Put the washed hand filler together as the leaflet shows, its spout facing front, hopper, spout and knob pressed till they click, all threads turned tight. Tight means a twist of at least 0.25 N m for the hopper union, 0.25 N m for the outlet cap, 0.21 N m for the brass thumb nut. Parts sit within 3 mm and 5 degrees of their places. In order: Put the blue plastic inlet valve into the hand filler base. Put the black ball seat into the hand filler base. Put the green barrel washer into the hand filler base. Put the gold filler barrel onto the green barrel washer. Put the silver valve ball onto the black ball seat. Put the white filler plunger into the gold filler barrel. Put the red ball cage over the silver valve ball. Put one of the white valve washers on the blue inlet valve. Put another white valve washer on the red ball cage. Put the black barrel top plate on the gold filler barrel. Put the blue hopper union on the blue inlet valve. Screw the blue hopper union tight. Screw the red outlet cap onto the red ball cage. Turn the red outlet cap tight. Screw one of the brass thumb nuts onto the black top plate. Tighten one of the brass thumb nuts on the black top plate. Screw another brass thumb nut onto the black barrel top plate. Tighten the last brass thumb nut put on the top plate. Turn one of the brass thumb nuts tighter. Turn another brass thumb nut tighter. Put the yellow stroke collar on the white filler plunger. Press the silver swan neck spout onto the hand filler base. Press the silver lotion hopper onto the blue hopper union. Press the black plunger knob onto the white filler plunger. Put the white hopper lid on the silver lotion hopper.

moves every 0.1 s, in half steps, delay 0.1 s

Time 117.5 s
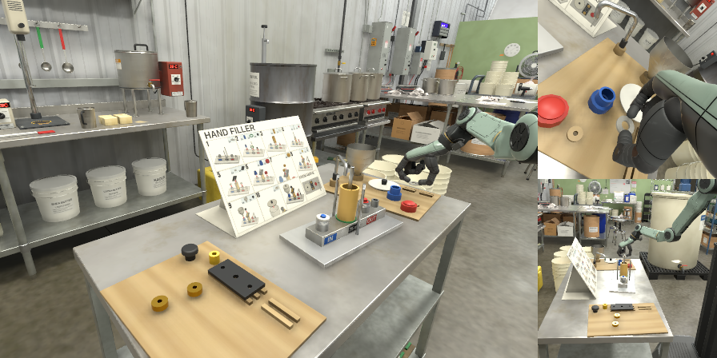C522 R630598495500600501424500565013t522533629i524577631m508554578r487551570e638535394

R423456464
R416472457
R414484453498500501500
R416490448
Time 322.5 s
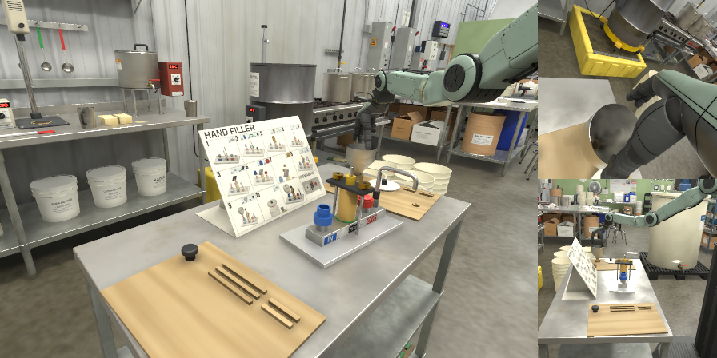C522 R594571537500600500500500600115t519487647i531625649m508625650r487548580e613508422

R500536500
R500520500
R502510499
hold
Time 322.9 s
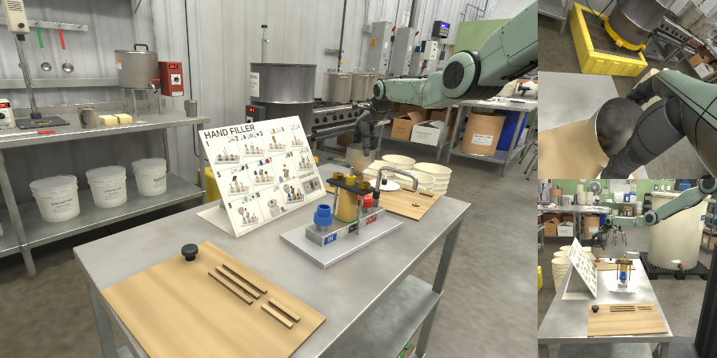C522 R594578537500600500500500600115t519487647i531625649m508625650r487548580e613506423

hold
hold
Rt500502500i500498500m500498500
Rt500505501i500495500m500495500
Rt500505501i500494500m500495500
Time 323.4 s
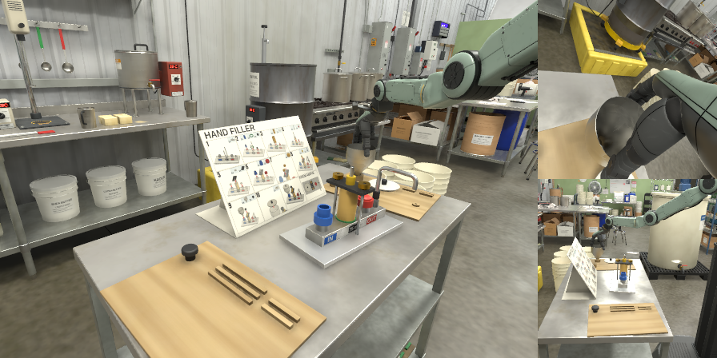C522 R594578537500600500501500600115t519487648i531624650m508625650r487548580e613507423

Rt500507501i500494500m500495500
Rt500507500i500494500m500495500
Rt500501500i500498500m500495500
Rt500502501i500497501m500499501
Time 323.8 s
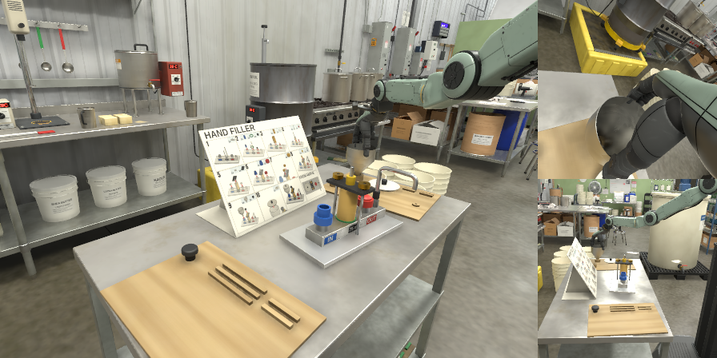C522 R594578537500600500500500600106t519493648i531618649m508618650r487548580e613507423

Rt500512502i500493501m500496500r500500499
Rt501522503i499489502m500492501r500500496
Rt501528502i499486502m500488500
Ri499485502r500500496
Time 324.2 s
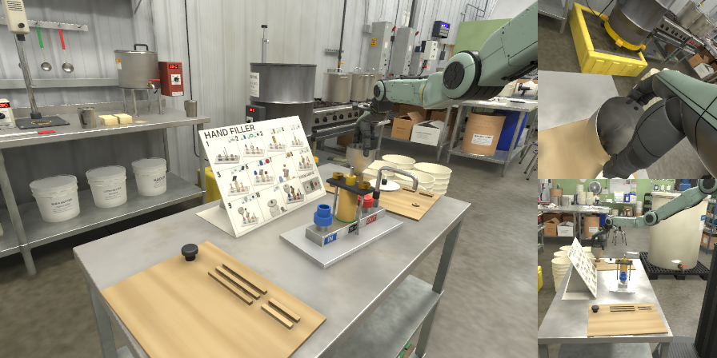C522 R594578537500600500500500600103t519495649i531617650m508617650r487548577e613507423

Rr500500497
Rr500500497
Rr500501497
hold
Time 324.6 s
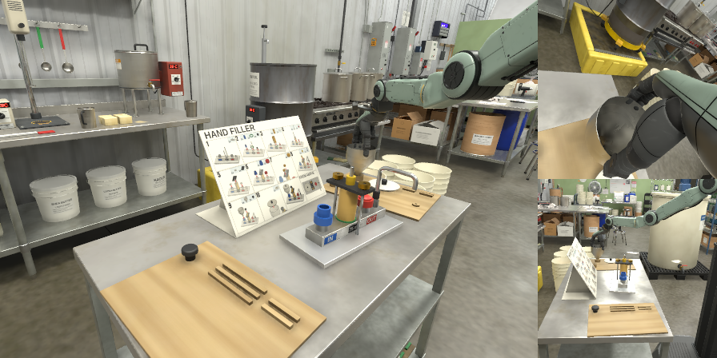C522 R594578537500600500500500600102t519496649i531617650m508617650r487548573e613507423

R500496500r500501497
R500480500
R498460501r500501497
R497438499
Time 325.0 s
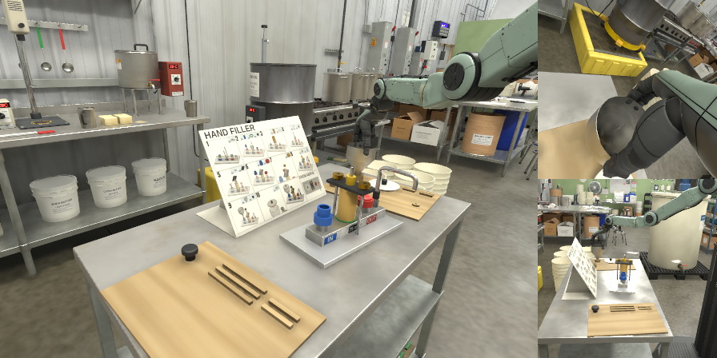C522 R594575537500600500501500600102t519496649i531617650m508617650r487550569e613507423

R490424492
R468432473502498499500r500502499
R441448451
R424462438500496500500
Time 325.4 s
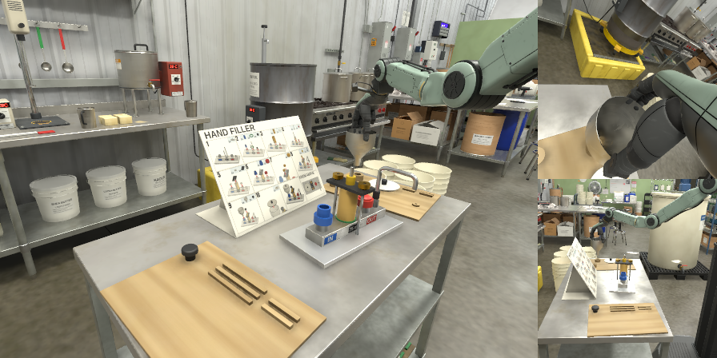C522 R589561533500600501500499600102t519496649i531617650m508617650r487552567e612511419

R422468432
R426472430497496499500
R429470428
R432470424497496499500
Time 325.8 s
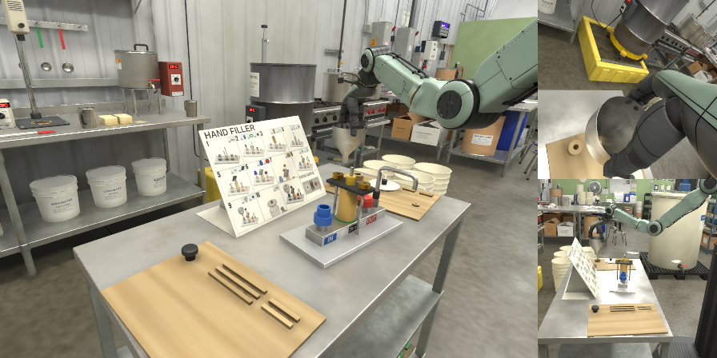C522 R573554518500600501497499600102t519496649i531617650m508617650r487552567e605520410

R433472419
R436472419500496500500
R439472417
R444472413497496499500
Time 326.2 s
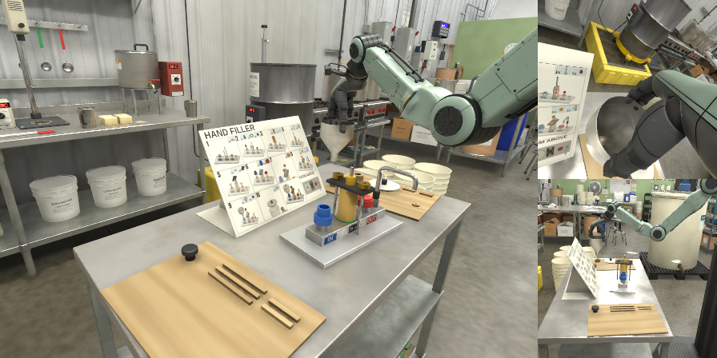C522 R559548501500600502495498600102t519496649i531617650m508617650r487552567e599527400

R448472412497496499500
R451470410497496499500
R455470408497496499500
R458470406499496498500
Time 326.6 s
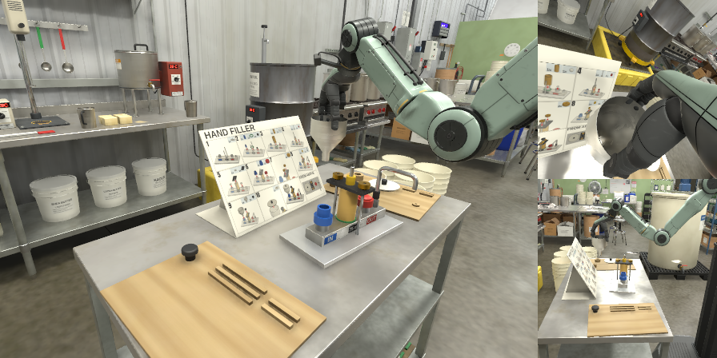C522 R548542481500600502492498600102t519496649i531617650m508617650r487552567e595531391

R462472404499496498500
R468472403497496499500
R472472402497496499500
R479472401497496499500
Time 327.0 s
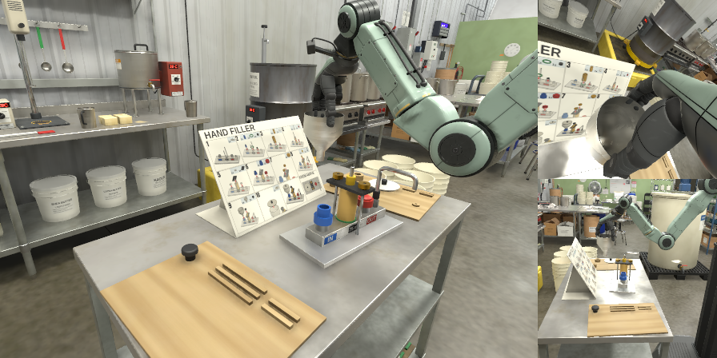C522 R541536460500600502489498599102t519496649i531617650m508617650r487552567e591535382

R482476399497494499500
R488492398499494498500
R494512399499496498500
R498532403497496499500
